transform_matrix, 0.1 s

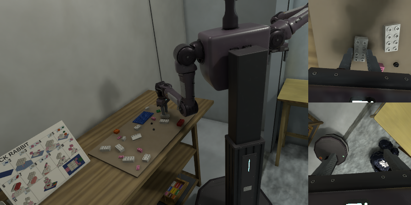R 369 -491 299, 0 0 -100, 0 -100 0, 110. L 425 322 54, 0 0 -100, -74 67 0, 31. Base. Camera -957 487 864, 89 -6 -46, -15 -98 -15
right matrix: 1.000 -0.002 -0.002 0.369 -0.002 -1.000 0.003 -0.491 -0.002 -0.003 -1.000 0.299; gripper: 0.110
left matrix: -0.668 -0.744 -0.002 0.425 -0.744 0.668 0.002 0.322 0.000 0.003 -1.000 0.054; gripper: 0.031
base: 0.000 0.000 0.000

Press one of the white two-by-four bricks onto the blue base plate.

right matrix: 1.000 -0.002 -0.001 0.369 -0.002 -1.000 0.001 -0.491 -0.001 -0.001 -1.000 0.299
left matrix: -0.669 -0.744 -0.002 0.424 -0.744 0.669 0.002 0.324 0.000 0.003 -1.000 0.054
